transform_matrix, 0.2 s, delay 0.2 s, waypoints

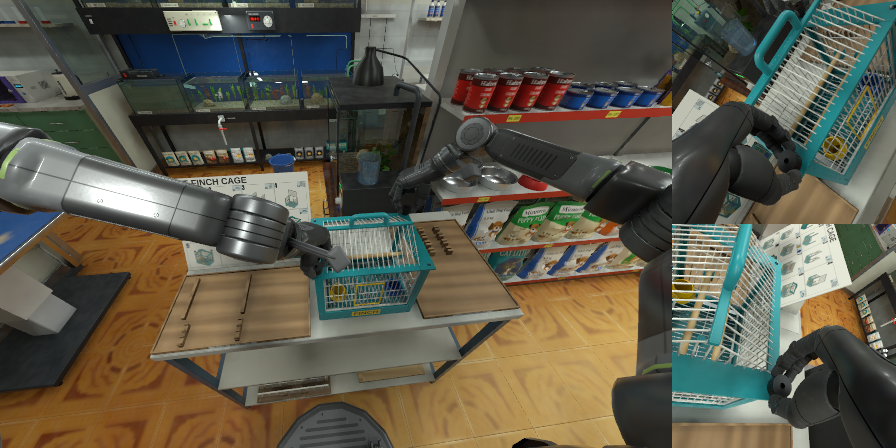R 529 -240 247, -1 -1 -100, 35 94 -1, 18, tips 13 30 124, 24 61 125, 6 64 125, -10 42 56, -22 42 51. L 357 9 247, -1 1 -100, -88 48 1, 19, tips 16 -30 124, 23 -64 125, 7 -63 125, -10 -43 56, -22 -42 51. Base. Head -5 43. Camera 76 -9 631, 73 -6 -68, -9 -100 0
right matrix: -0.938 0.347 -0.008 0.529 0.347 0.938 -0.009 -0.240 0.004 -0.011 -1.000 0.247; gripper: 0.018; thumb: 0.013 0.030 0.124; index: 0.024 0.061 0.125; middle: 0.006 0.064 0.125; ring: -0.010 0.042 0.056; little: -0.022 0.042 0.051
left matrix: -0.479 -0.878 -0.005 0.357 -0.878 0.479 0.005 0.009 -0.002 0.007 -1.000 0.247; gripper: 0.019; thumb: 0.016 -0.030 0.124; index: 0.023 -0.064 0.125; middle: 0.007 -0.063 0.125; ring: -0.010 -0.043 0.056; little: -0.022 -0.042 0.051
base: 0.000 0.000 0.000
head: -0.086 0.751

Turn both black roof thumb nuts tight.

right matrix: -0.522 0.853 -0.006 0.529 0.853 0.522 -0.001 -0.240 0.002 -0.005 -1.000 0.247; gripper: 0.003; thumb: 0.016 0.043 0.121; index: 0.023 0.054 0.124; middle: 0.006 0.059 0.124; little: -0.021 0.041 0.051
left matrix: -0.881 -0.472 -0.002 0.357 -0.472 0.881 0.005 0.011 -0.001 0.006 -1.000 0.246; gripper: 0.004; thumb: 0.016 -0.039 0.122; index: 0.023 -0.059 0.124; middle: 0.007 -0.058 0.122; ring: -0.011 -0.042 0.056; little: -0.021 -0.041 0.051
base: -0.001 0.000 0.000
head: -0.085 0.749
